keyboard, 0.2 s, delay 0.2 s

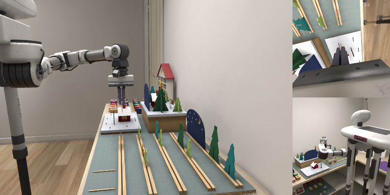R -114 179 903, 1 100 -1, -99 0 -12, 3. Base. Camera 334, 0 17 98, 100 1 0

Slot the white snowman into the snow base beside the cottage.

> a17 w45 x3
